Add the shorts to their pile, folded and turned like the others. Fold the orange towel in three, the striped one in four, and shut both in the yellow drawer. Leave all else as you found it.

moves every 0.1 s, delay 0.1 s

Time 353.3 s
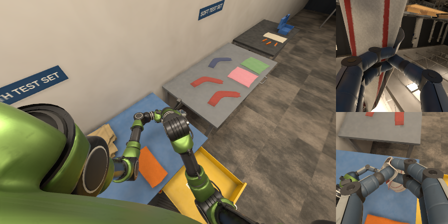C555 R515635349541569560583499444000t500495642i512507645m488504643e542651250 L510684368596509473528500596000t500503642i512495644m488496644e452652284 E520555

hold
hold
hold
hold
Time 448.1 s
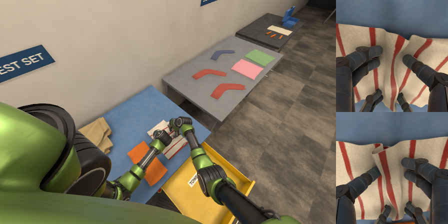C555 R512726359493599493564499423037t500472645i512525645m488528646e548648269 L491726340510599505437502577037t500528645i512476645m488472646e448658253 E520555

Rt500494501i500510502 L500503499i500490502
Rt500499500i500504501 Lt500501500i500496501
Rt500509498i500495500m500494499 Lt500492498i500505499m500505499
Rt500519495i500486498m500487497 Lt500484496i500512498m500510498
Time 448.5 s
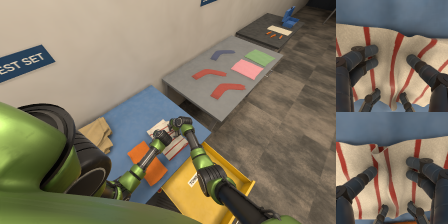C555 R512726359493599493564499423044t500468645i512529646m488529646e548648269 L491726340510599505437502577043t500531646i512471646m488471646e448658253 E520555

Rt500528490i500479495m500480494 L500503499t500477493i500518496m500516496
Rt500523491i500479495m500481495 Lt500478492i500518496m500517496
Rt500511497i500488498m500489498 Lt500489496i500511498m500511497
R499502498t500500502i500497501m500497501 L500501500t500499501i500504501m500504500
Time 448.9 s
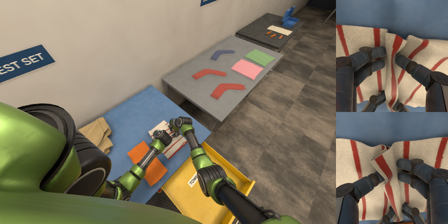C555 R513726359493599492564498423003t500492638i512512642m488512642e548648269 L491726340510599505437502577003t500508638i512488642m488487642e448658253 E520555

Rt500497504i500500502m500500502 L500501499t500507505i500497503m500497503
R500503498t500496504i500502503m500501502 L500502499t500509506i500495504m500495504
Rt500496503i500503503m500502502 Li500496503
R500504499t500497502m500502501 Lt500504502i500496503
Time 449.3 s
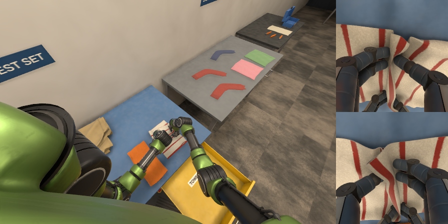C555 R512726359493599492564499423005t500489642i512510643m488512644e548648269 L491726340510599505437502577008t500513643i512490643m488486645e448658253 E520555

Rt500497502m500502501
Rt500497502i500504503m500502501
Rt500496502m500502501 Li500496503
Lt500503502
Li500495503m500498501
hold
L500504500m500499500
Ri500504503m500502501 Li500496502
R500504498t500496502 Li500495502m500499500
Ri500505503 L500503500t500504502
R499503499t500492501i500509502m500505500 L499502500t500507502i500491503m500496501
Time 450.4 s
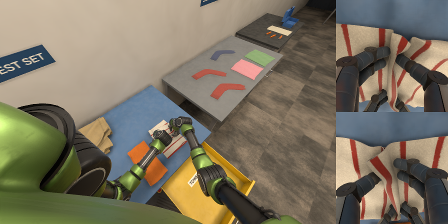C554 R512726360493599493564499423009t500486644i512511644m488515646e548648270 L491726341509599506437502577010t500514644i512489644m488484646e449658254 E520555

R499503499t500495501i500506502m500502500 L499502501t500505502i500494503m500498501
R499503500t500489501i500513502m500507500 Lt500510502i500488503m500494501
R499503499t500493502i500510503m500502501 L499502500t500508501i500490503m500499500
R499503499t500488501i500517502m500507500 L499502500t500513501i500484503m500495500
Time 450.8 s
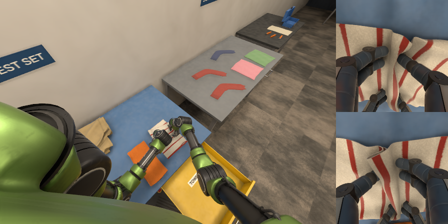C555 R512726360493599493564499423022t500479645i512517645m488520646e548648270 L491726341510599506437502577020t500519645i512484645m488480647e449658254 E520555

R499503499t500492501i500513502m500502500 Lt500509501i500488503m500499500
R499503499t500488501i500517502m500506500 L499503500t500511500i500483502m500494500
R499503499m500503500 L499503500t500507500i500486502m500497500
R499503499t500489500i500516502m500506500 Lt500509500i500483501m500494500
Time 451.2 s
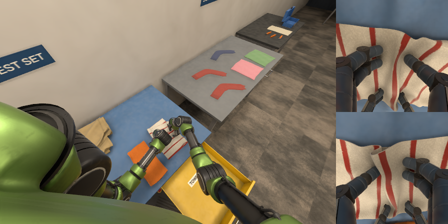C555 R512726360493599492564499423036t500472645i512526646m488525647e548647270 L490726341510599505437502577036t500529645i512476646m488476647e449658254 E520555

R499503500m500503500 L499502499i500484501
R499503500t500488500i500516501m500505500 L499502500t500508500i500483501m500496500
R499503499t500498500i500514501m500505500 Lt500508500i500485501m500496500
R499503499t500502500i500512501 L499502500t500508500i500488501m500496500
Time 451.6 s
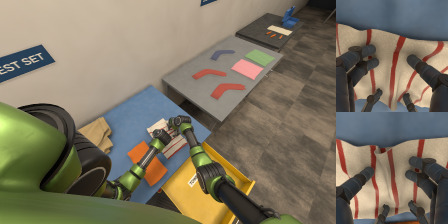C555 R511726361493599492564498423054t500462645i512536646m488530647e547647271 L490726342510599505437502577048t500534645i512466646m488472647e449658253 E520555

Rt500506499i500498500m500495499 L499502500t500508500i500488501m500496500
R500503499t500511498i500489499m500489498 Lt500507501i500490502m500497500
R500503499t500512498i500486499m500487498 Lt500507501i500487501m500502500
R499504500t500508499i500489500m500493499 L499503500t500502501i500495501m500502500
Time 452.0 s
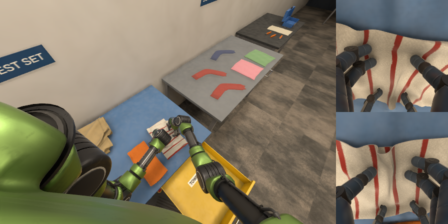C555 R511726361493599492564498423038t500472644i512532645m488523645e547646272 L490726342510599505437502577058t500540645i512460647m488468647e449658253 E520555

R498505501t500501501i500495501m500502501 L499503500t500498500i500502500
R498505501t500488502i500508502m500516502 L499502500t500492499i500507500m500505499
Rt500489502i500506502m500514502 L499502500t500490498i500509499m500507498
R499506499t500487502i500508502m500513501 L499504501t500493499i500507500m500504499
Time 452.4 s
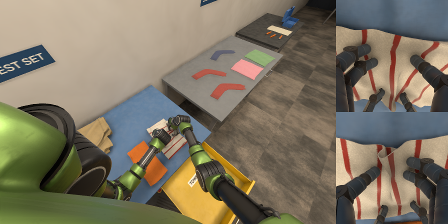C555 R510726362493599492564499423045t500468645i512531645m488531647e547646273 L490726342510599505437502577048t500533645i512463646m488473646e449658254 E520555

R499507499t500490501i500507502m500505500 L499505501t500498500m500498500
Rt500486500i500512501m500508499 L499505501t500509501i500496501m500487501
R499507498t500486500i500515501m500507500 Lt500511501m500485501
Rt500487500i500516501 L499505501t500512501i500495501
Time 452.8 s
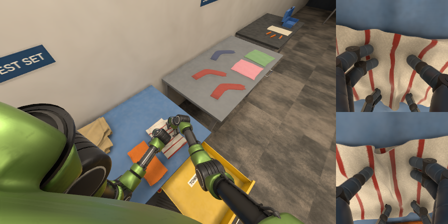C554 R510726363493599493564499423063t500457645i512535645m488539647e546645274 L490726343510599505437502577053t500535645i512463646m488466646e449658255 E520555

R500506498t500491499i500517501 L499505500t500510501i500495501
Rt500494500i500516502 L499504500t500508501i500495502
R501504497t500495500i500516502 L499503499t500508501i500495502
Rt500496500i500516501 Li500495502
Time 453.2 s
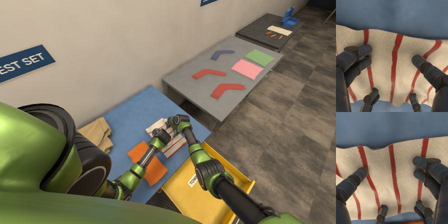C554 R509726363493599492564498423075t500450645i512543646m488542647e546645274 L489726343510599505437502577063t500541645i512462646m488460647e449658254 E520555

Rt500501500i500502501m500498500 L499503499i500494502
Rt500516499i500486499m500489498
Rt500529496i500475497m500480496 Li500493501
Rt500535493i500469495m500475495
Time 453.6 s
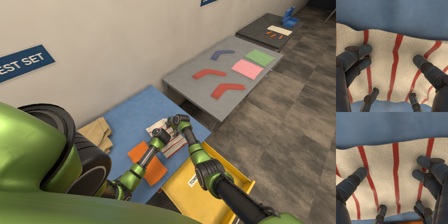C555 R510726363493599492564498423056t500462645i512538646m488533645e546645274 L489726343510599505437502577064t500542646i512462647m488460647e449658254 E520555

R501504498t500525494i500475496m500481496 Li500492501
Rt500511498i500485499m500488499 Lt500504500
Rt500499503i500494502m500496502 L500502498
Rt500496504 Li500491501
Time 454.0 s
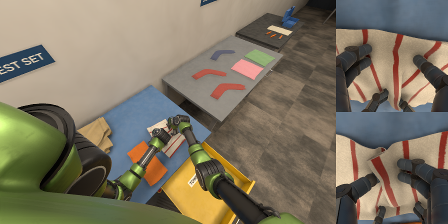C555 R510726362493599492564498423013t500485641i512514642m488514643e546645274 L489725343510599505437502577064t500542646i512462647m488460647e449658254 E520555

R500502499t500495503i500500503
Rt500497502m500500501
Rt500497501i500501502m500501501 Lt500503500
Rt500497501 Li500491500
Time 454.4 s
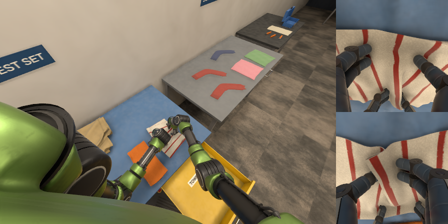C555 R509726363493599492564499423018t500480644i512514644m488515645e546645274 L489725343510599505437502577065t500543646i512461647m488460647e449658254 E520555

R501503498i500502502m500501501 Lt500502500i500490500
R500500499t500496501i500503502m500503501
R501501499t500492502i500511503m500510502
Rt500486501i500519502m500517501 Lt500502500
R501501498t500486501i500521502m500518500 Lt500501500i500496500m500501500
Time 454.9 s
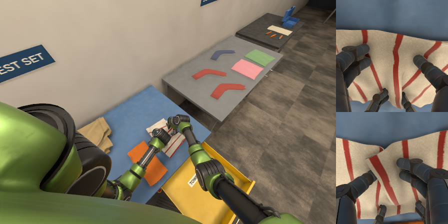C555 R509726363493599492564499423031t500473645i512519645m488523647e546645273 L489726343510599505437502577066t500542646i512458646m488460647e449658254 E520555

R501501497t500487500i500520501 Lt500495500i500503500m500504500
R501500497t500491500i500517501 Lt500490499i500508500m500508500
Rt500494500i500514501 Lt500489498i500509499m500509499
Ri500511500m500501500 Lt500492499i500508500m500506499
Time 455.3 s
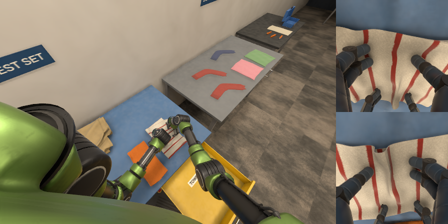C555 R510725362493599492564499423059t500460645i512538646m488536646e547645273 L489726342510599505437502577054t500534645i512462646m488466646e449658253 E520555

Rt500501500i500503500m500499500 L499502499t500496500i500507500m500505500
Rt500511499i500491500m500493500
Rt500522496i500481498m500485498
Rt500530491i500473495m500478494 L500502499
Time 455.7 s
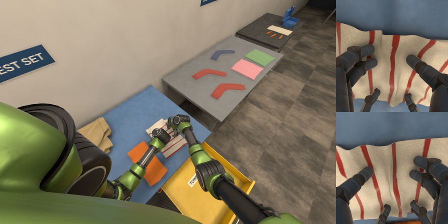C555 R510725362493599492564498423047t500469644i512535646m488530646e547645273 L489726342510599505437503577045t500531645i512466646m488471646e449658253 E520555

Rt500522494i500478496m500482496 Li500503501
Rt500509498i500488498m500490498
Rt500498504i500497502m500497502 Lt500501501
Rt500495504m500500502
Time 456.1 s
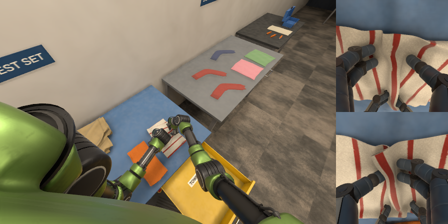C555 R510726362493599492564499423010t500488640i512515643m488514643e547646273 L489726342510599505437503577045t500531645i512467646m488471646e449658253 E520555

Rt500495503i500502502m500502502
Rt500497502
Rt500497502i500502502m500502502
hold
Rt500498501
hold
